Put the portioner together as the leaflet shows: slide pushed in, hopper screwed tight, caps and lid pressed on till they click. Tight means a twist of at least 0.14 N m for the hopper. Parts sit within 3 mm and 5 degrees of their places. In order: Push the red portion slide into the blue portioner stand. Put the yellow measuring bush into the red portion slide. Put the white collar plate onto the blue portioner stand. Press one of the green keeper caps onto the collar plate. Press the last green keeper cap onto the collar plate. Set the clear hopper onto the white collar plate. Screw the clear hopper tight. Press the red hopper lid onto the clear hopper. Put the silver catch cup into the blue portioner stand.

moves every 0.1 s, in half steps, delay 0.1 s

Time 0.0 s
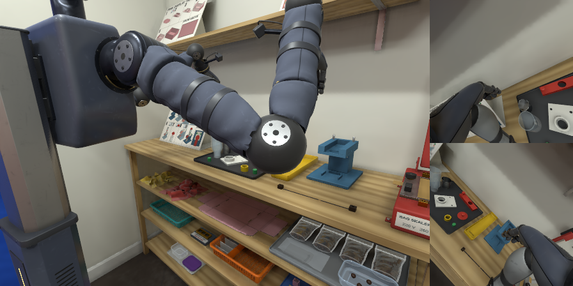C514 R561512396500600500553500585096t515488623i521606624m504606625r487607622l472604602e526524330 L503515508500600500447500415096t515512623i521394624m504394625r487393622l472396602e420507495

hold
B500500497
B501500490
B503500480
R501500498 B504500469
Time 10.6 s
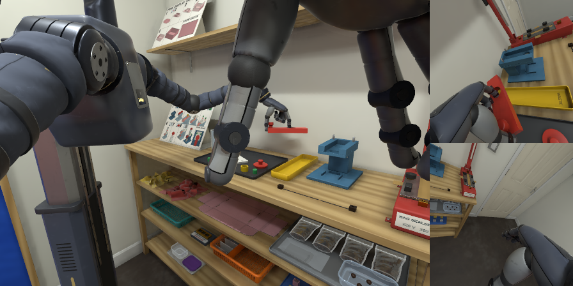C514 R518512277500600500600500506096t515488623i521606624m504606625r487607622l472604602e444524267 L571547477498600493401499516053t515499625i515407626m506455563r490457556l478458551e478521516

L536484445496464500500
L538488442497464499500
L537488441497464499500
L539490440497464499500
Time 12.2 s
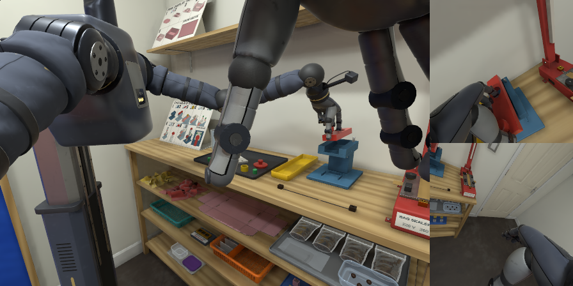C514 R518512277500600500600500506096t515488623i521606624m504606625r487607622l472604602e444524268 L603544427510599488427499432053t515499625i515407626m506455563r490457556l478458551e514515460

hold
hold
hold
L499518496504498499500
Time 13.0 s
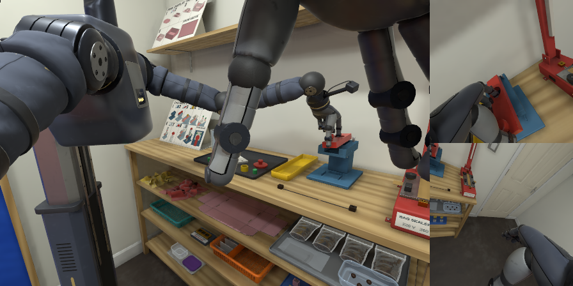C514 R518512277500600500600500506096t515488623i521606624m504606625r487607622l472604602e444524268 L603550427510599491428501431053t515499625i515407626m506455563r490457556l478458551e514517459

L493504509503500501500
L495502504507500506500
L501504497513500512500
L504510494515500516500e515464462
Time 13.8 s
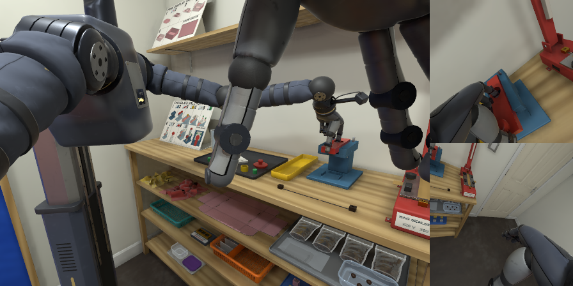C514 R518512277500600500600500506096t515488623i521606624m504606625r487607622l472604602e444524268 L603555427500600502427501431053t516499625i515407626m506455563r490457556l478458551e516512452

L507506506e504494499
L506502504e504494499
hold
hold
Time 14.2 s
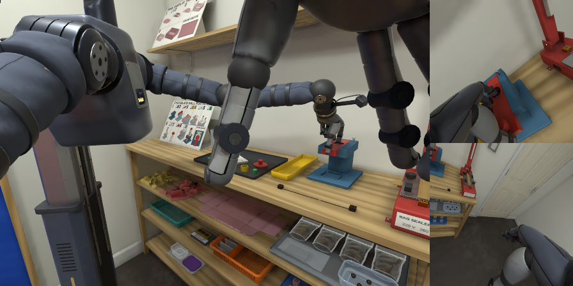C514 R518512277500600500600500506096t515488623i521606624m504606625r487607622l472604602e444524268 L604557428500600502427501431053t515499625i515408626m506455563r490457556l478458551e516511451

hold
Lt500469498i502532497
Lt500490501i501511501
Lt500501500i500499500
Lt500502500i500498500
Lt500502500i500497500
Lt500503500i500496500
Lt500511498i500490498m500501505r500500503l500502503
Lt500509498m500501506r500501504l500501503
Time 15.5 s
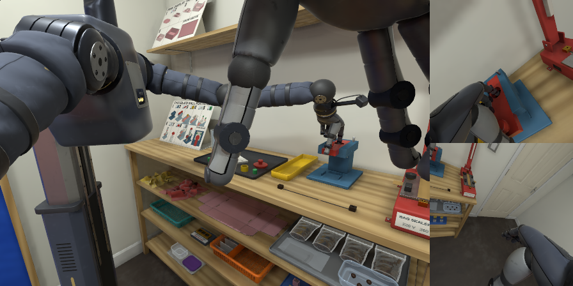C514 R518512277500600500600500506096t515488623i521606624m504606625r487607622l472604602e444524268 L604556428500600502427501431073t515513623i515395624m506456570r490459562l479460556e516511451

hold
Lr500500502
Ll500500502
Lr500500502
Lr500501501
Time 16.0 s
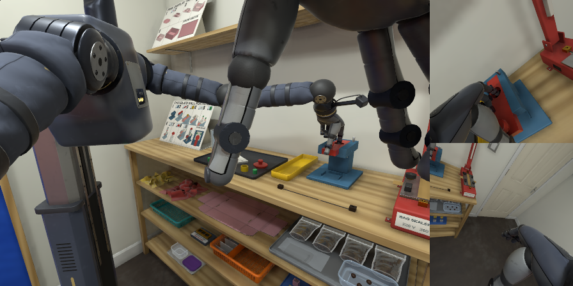C514 R518512277500600500600500506096t515488623i521606624m504606625r487607622l472604602e444524268 L604557428500600502427501431072t515512623i515395623m506456574r490459565l478460559e516511451

Ll501501501
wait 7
R502504510500498500500 L500478500
R506510521500496500500e490494497 L496454501
R508512527500494500500e483488494 L487438510
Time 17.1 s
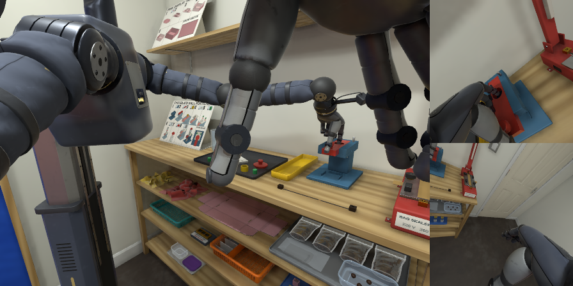C514 R518513278500600500600500507096t515488623i521606624m504606625r487607622l472604602e444524268 L604553428500600502427501431072t515512623i515395623m506456574r490460566l479461560e516510452

R510514531500492500500e487490494 L471438524
R511516539500492500500 L450444543501504502500
R513520544500490500500 L429456560501508502500
R516522547500490500500 L417466569498512501500
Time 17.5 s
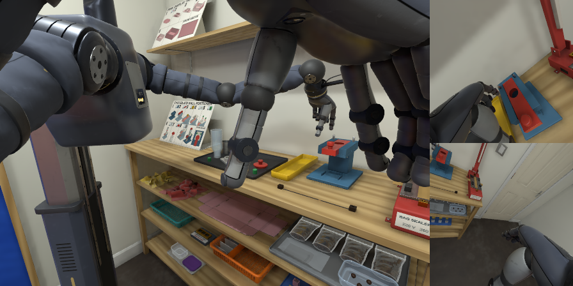C514 R520516285499600500599501513096t515488623i521606624m504606625r487607622l472604602e442522267 L596541434500600502426502433072t515512623i515395623m506456574r490460566l479461560e516509463

R517524554499488498500 L413468568498514501500e459520610
R517526555501488497500 L415470568499514503500e456510603
R517528554502488499500 L415472568499516503500
R519528553500486500500 L415474568499518503500
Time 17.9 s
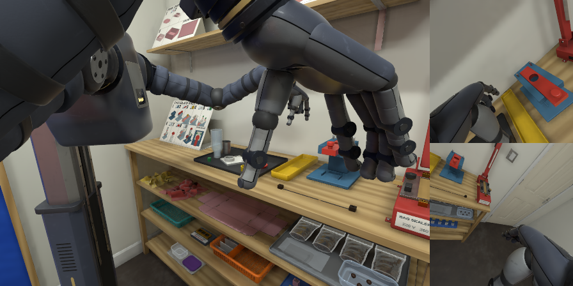C514 R524522297500600500598500521096t515488623i521606624m504606625r487607622l472604602e443522266 L578534449501600501419502441072t515512623i515395623m506456574r490460566l479461560e508514487

R519526555500486500500e519496499 L415476568499516503500
R517526554502488499500e520496501 L413478568499516503500
R516524552501488497500 L414480570501518502500e422480591
R514522546501490497500 L414482570501516502500e410464595
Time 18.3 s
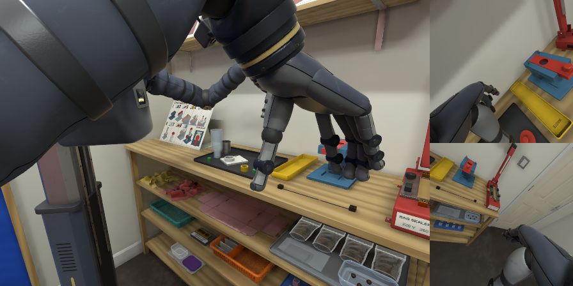C514 R528528308499600500595501531096t515488623i521606624m504606625r487607622l472604602e446520265 L560528463501600501413502451072t515512623i515395623m506456574r490460566l479461560e494515506

R513520540500492500500 L413484568499514503500e404464585
R511516534500492500500 L421490561497512503500
R510514531502492499500 L432496552499510503500
R509512524502494499500 L448500542499508503500
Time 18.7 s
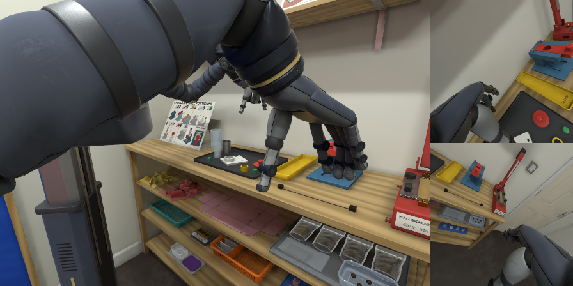C514 R531532317500600499593501537096t515488623i521606624m504606625r487607622l472604602e450515264 L542525477501600500408501460072t515512623i515395623m506456574r490460566l479461560e474508524

R507510519 L462504530
R504506511500498500500 L481504516500502500500
hold
L500500500
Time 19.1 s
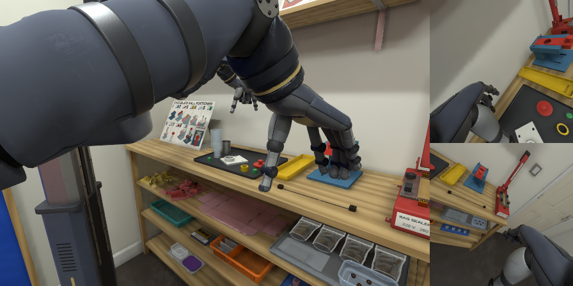C514 R532534320500600500592501540096t515488623i521606624m504606625r487607622l472604602e452512263 L535526483501600500407501463072t515512623i515395623m506456574r490460566l479461560e461504531

hold
hold
B500500503
B500500511
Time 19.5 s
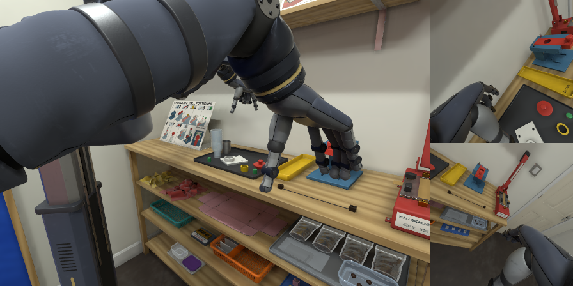C514 R533534320500600500592500540096t515488623i521606624m504606625r487607622l472604602e452512263 L535526483501600500407501463072t515512623i515395623m506456574r490460566l479461560e461504531

B500500523
L499500503 B500500534
B500500544
R501498504 B500500552
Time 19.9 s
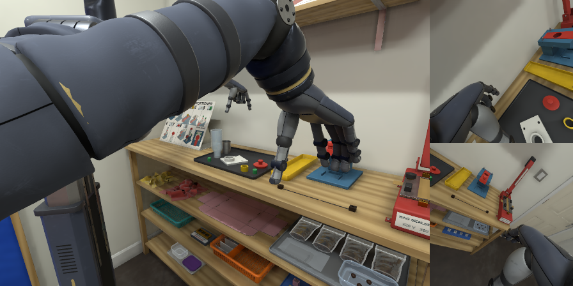C514 R538534329500600500588500547096t515488623i521606624m504606625r487607622l472604602e460512265 L528526491500600501410501456072t515512623i515395623m506456574r490460566l479461560e452504533

L499500502 B500500560
B500500566
L498500500 B500500572
B500500576
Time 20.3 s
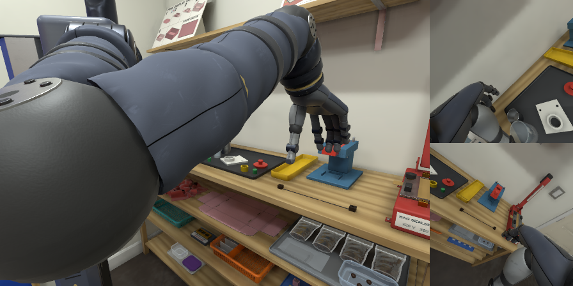C514 R549533352500600500578500562096t515488623i521606624m504606625r487607622l472604602e483511273 L509526509500600501420501440072t515512623i515395623m506456574r490460566l479461560e428504536

B500500579
L498500502 B500500579
B500500579
B500500577
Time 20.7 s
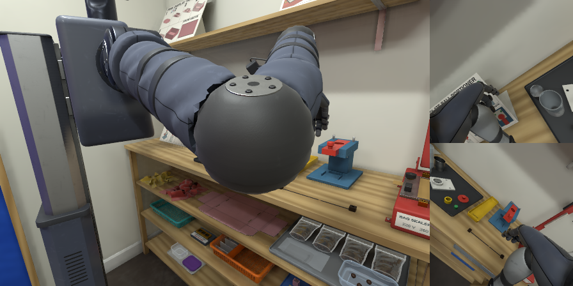C514 R555533379500600500564500577096t515488623i521606624m504606625r487607622l472604602e510511291 L483526525500600501434501425072t515512623i515395623m506456574r490460566l479461560e395503533

B500500574
B500500569
B500500562
L501500498 B500500555
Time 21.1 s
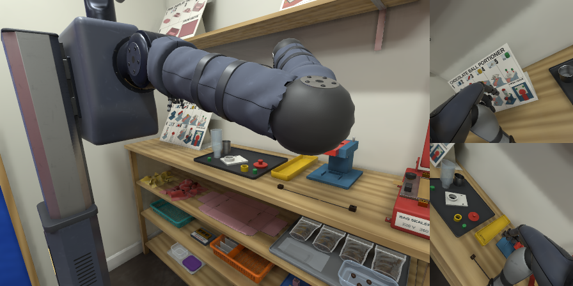C514 R555533412500600500543500590096t515488623i521606624m504606625r487607622l472604602e531511313 L450526536500600501454501411072t515512623i515395623m506456574r490460566l479461560e365503524

B500500546
L503500499 B500500537
R501500498 B500500527
L503498499 B500500517
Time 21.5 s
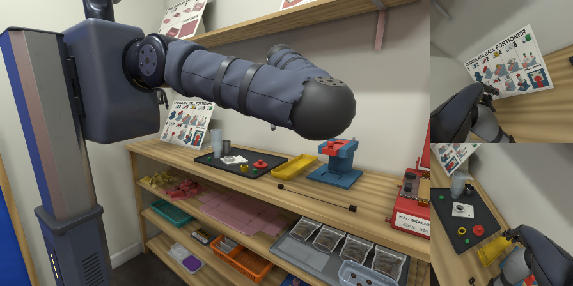C514 R552533429500600500530500595096t515488623i521606624m504606625r487607622l472604602e542511329 L431526538500600501466501406072t515512623i515395623m506456574r490460566l479461560e347504514

R500502496 L503498499
hold
R501500498
L501500498
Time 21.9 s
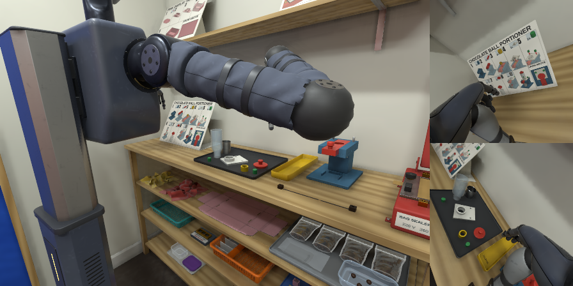C514 R552534431500600500529500596096t515488623i521606624m504606625r487607622l472604602e544512333 L429526538500600501468501405072t515512623i515395623m506456574r490460566l479461560e344504512

hold
hold
hold
hold
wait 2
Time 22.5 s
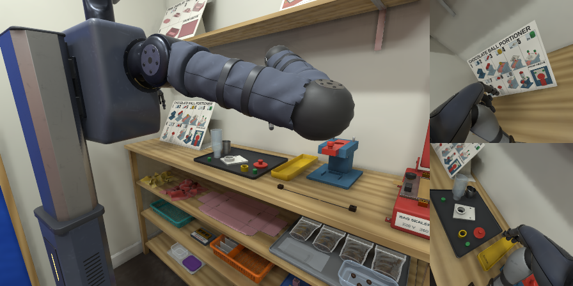C514 R552534431500600500529500596096t515488623i521606624m504606625r487607622l472604602e544512333 L429526538500600501468501405072t515512623i515395623m506456574r490460566l479461560e344504512

Ri501500500m501500500r500484501l500495502
Ri502500500r500456492l502471507
Rm502500500r502437465l506442492
Ri502500500r503451448l507441464
Rr503477456l505465455
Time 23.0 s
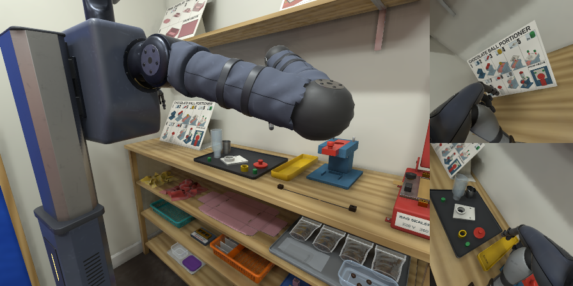C514 R552534431500600500529500596096t515488623i523605624m505606625r488551603l475560605e544512333 L429526538500600501468501405072t515512623i515395623m506456574r490460566l479461560e344504512

Rl501492466
Rr500500495l500500486
Rr500500496l501500494
R497502505t500505501i500491501m500494500
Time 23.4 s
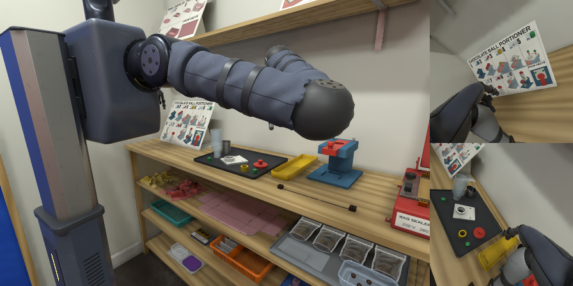C514 R552534431500600500529500596096t515488623i524605624m506606625r490540569l479539562e544512333 L429526538500600501468501405072t515512623i515395623m506456574r490460566l479461560e344504512

R484506521t500512501i500485501m500488500
R474512536i500486500m500488500e521486528
R466526550t500513500i500489500m500488500e520530552
R459542559t500513500i500488500m500488500e511570572
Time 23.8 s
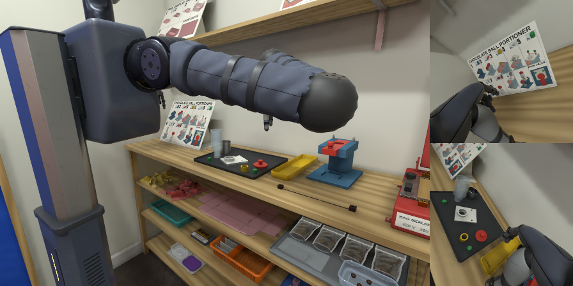C514 R548536437500600499529501596078t515499624i524590625m506595625r490540567l479539560e546509335 L429526538500600501468501405072t515512623i515395623m506456574r490460566l479461560e344504512

R453558565t500514500i500488500m500488500
R453572565t500512500i500495500m500488500
R457580558t500505500i500496500m500495500
R462582550t500503500m500496500
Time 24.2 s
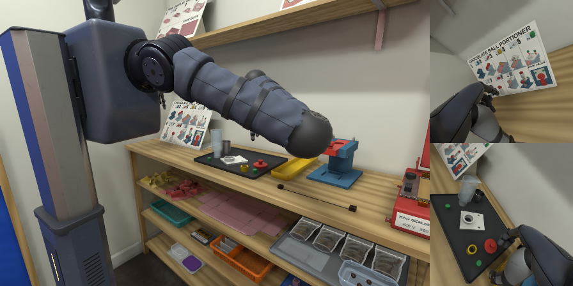C514 R539547449500600499529501596053t515513624i524579625m506582625r490540566l479539560e547526351 L429526538500600501468501405072t515512623i515395623m506456574r490460566l479461560e344504512

R469580540t500503500i500496500r500500499
R478572529t500499500i500499500m500499500
R487558520t500501500m500499500
R492540511i500501500
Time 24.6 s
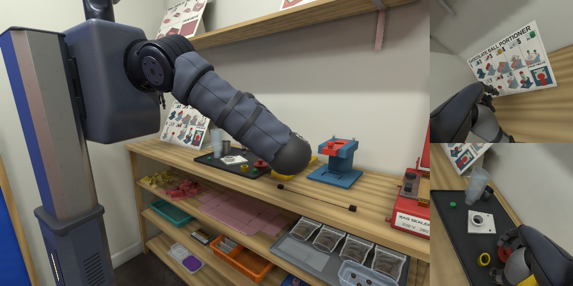C514 R532566459500600499529501596047t515516624i524576625m506578625r491540566l479539560e541538359 L429526538500600501468501405072t515512623i515395623m506456574r490460566l479461560e344504512

R495520504
hold
R500500500
R500500500500502500500
hold
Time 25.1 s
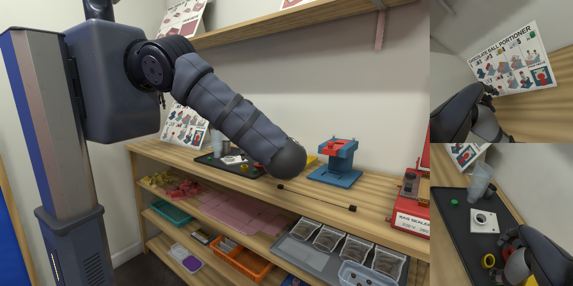C514 R532570460500600500529500596046t515516624i524577625m506578625r491540566l479539560e539540360 L429526538500600501468501405072t515512623i515395623m506456574r490460566l479461560e344504512

hold
hold
R500516500
R501534498
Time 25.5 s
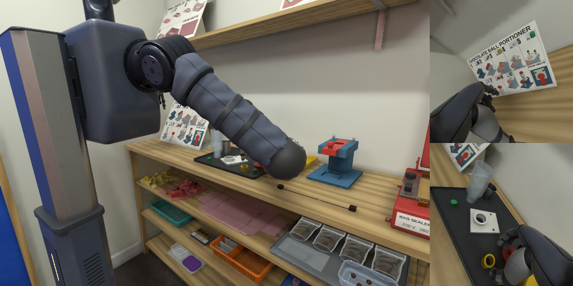C514 R531570460500600500529500596046t515516624i524577625m506578625r491540566l479539560e539541360 L429526538500600501468501405072t515512623i515395623m506456574r490460566l479461560e344504512

R501544498
R500544500t500504500i500496500m500496500
R500538500t500505500i500495500m500495500
R498528499503500499500i500495500m500495500
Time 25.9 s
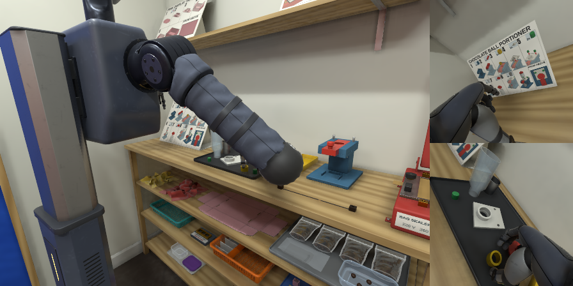C514 R532579460500600499529501596043t515518624i524575625m506576625r491540566l479539560e537543358 L429526538500600501468501405072t515512623i515395623m506456574r490460566l479461560e344504512

R500516500t500504500i500495500m500495500
R500506500500500500500t500504500i500495500m500495500
R500500500i500495500m500495500
Rt500504500i500495500m500495500
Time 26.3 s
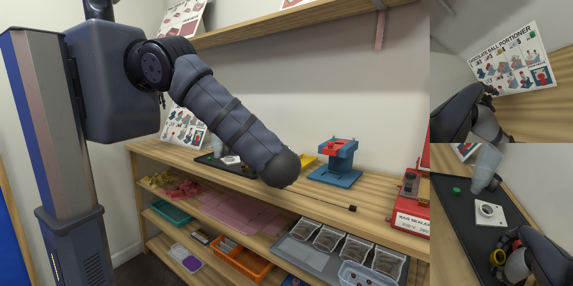C514 R532582460500600500529500596031t515523624i524569625m506569625r491540566l479539560e535544357 L429526538500600501468501405072t515512623i515395623m506456574r490460566l479461560e344504512

Rt500504500i500495500m500495500
Rt500504500i500494500m500495500
Rt500501500i500499500m500499500
Rt500509498i499496499m500497498r500501499l500500499
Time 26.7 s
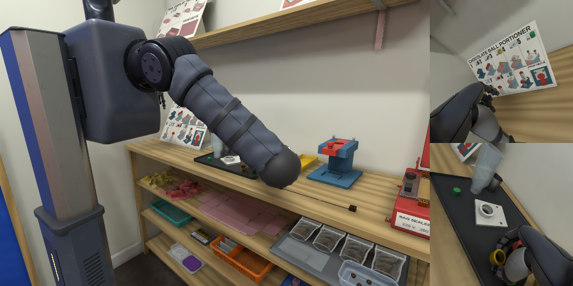C514 R532582460500600500529500596026t515524625i524565626m506565626r491540566l479539560e535544357 L429526538500600501468501405072t515512623i515395623m506456574r490460566l479461560e344504512

Rt501517495i499493497m500494496r500500497l500500497
Rt502522494i498490497m500491496
Rt502520494r500500497l501500497
R500492500i498489497m500490497r500500497l501501497
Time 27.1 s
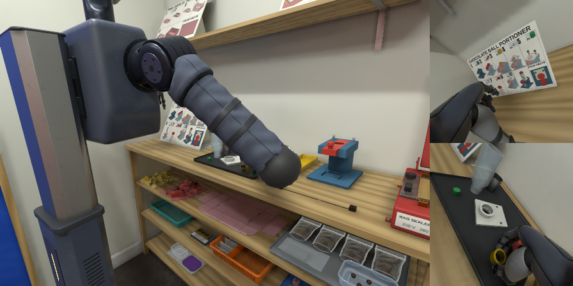C514 R532582460500600500529500596024t515526624i524565625m506565625r491540563l479539557e535544357 L429526538500600501468501405072t515512623i515395623m506456574r490460566l479461560e344504512

R500476500
R505460498r499500497l500500498
R514450496r499500497l500500498
R532442492499508502500
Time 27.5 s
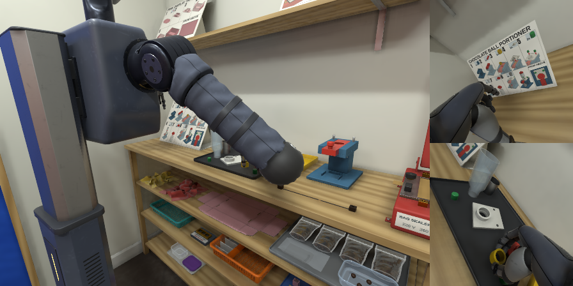C514 R532576460500600500529500596023t516526624i524565626m506565625r490540560l479540554e537542357 L429526538500600501468501405072t515512623i515395623m506456574r490460566l479461560e344504512

R554436488497518501500
R573436483495524502500r500501498l500501498
R585440478494530503500
R590448476494534503500
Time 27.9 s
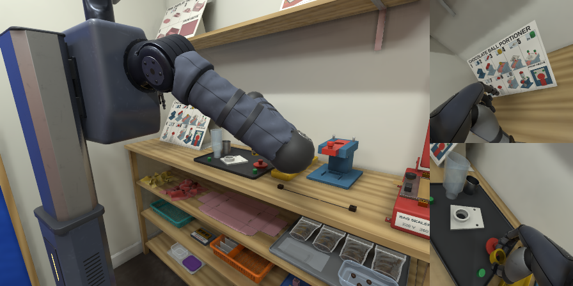C514 R545563456499600498542502591023t516526624i524565626m506565625r490540557l479540552e542536358 L429526538500600501468501405072t515512623i515395623m506456574r490460566l479461560e344504512

R591454479494536503500
R591460479494538503500r500502500l500501500
R589466478494538503500
R587470479493536505500
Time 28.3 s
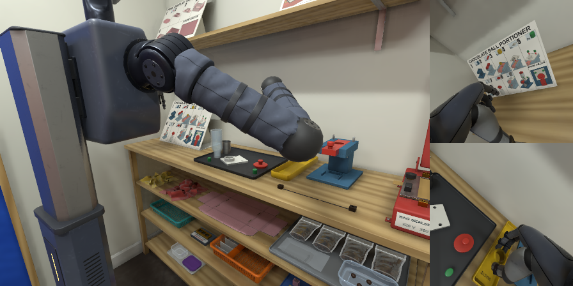C514 R565553451494600494565508575023t516526624i524565626m506565625r490541557l478541551e547530359 L429526538500600501468501405072t515512623i515395623m506456574r490460566l479461560e344504512

R587470479494536506500t500519495r499501499
R589472478495536504500
R592476477495536504500
R595478476495536504500
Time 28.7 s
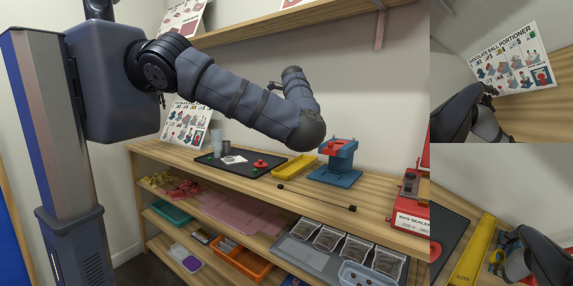C514 R584547446488599493583514554023t515526624i524565625m506565625r490543556l478542551e550526363 L429526538500600501468501405072t515512623i515395623m506456574r490460566l479461560e344504512

R600480475495536504500
R598484474497534505500t502520494
R589490475498528504500
R572496480499520502500
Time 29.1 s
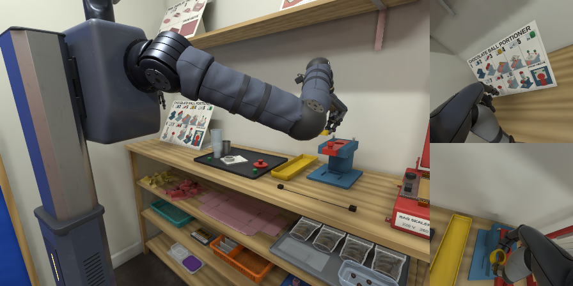C514 R605543441481598494593520531023t515526624i524564625m506565625r489543556l478542551e553522370 L429526538500600501468501405072t515512623i515395623m506456574r490460566l479461560e344504512

R555502487500514500500
R534506491498508499500
R515504497
hold
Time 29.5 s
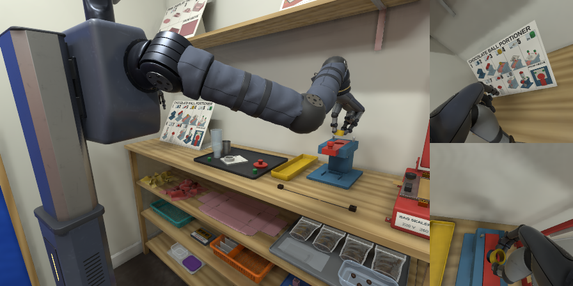C514 R615544438479598495595521522023t515526624i524565625m506565625r489543556l478542551e555519375 L429526538500600501468501405072t515512623i515395623m506456574r490460566l479461560e344504512

hold
hold
hold
R501502498
R499518497
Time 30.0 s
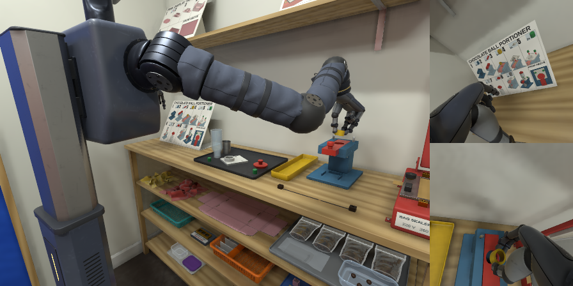C514 R615544438480598495595521522023t515526624i524565625m506565625r489543556l478542551e555519375 L429526538500600501468501405072t515512623i515395623m506456574r490460566l479461560e344504512

R499534497502500501500
R499536497
R501526498
R506514501
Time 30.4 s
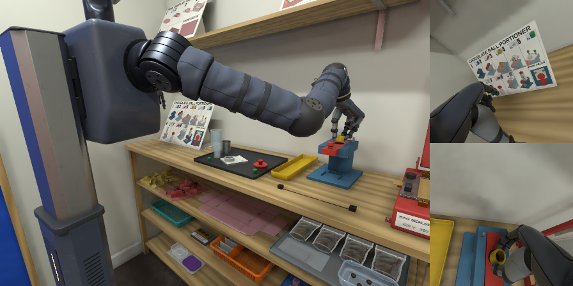C514 R615549438480598496595521522023t515526624i524565625m506565625r489543556l478542551e554521374 L429526538500600501468501405072t515512623i515395623m506456574r490460566l479461560e344504512

R511504504501500498500
R505502503502500488500
R496504498505500478500
R493504496506500472500
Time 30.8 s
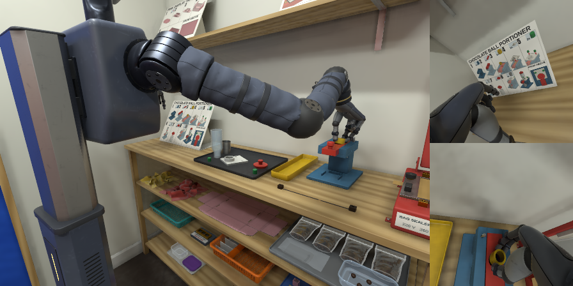C514 R616551438483598496596518522023t515525624i524564625m506564625r489543556l478542551e553522373 L429526538500600501468501405072t515512623i515395623m506456574r490460566l479461560e344504512

R490506497505500473500
R492506498504500484500
R496504500
hold
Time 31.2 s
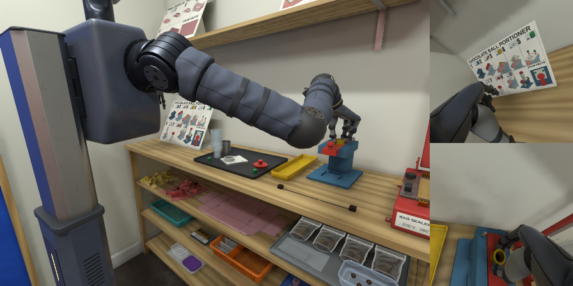C514 R615552438500600500597500523023t516526624i524564625m506564625r489543556l478542551e551525365 L429526538500600501468501405072t515512623i515395623m506456574r490460566l479461560e344504512

R498504499
hold
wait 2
Rt500511497i499495498m500495498
Rt500501500i500499500m500499500
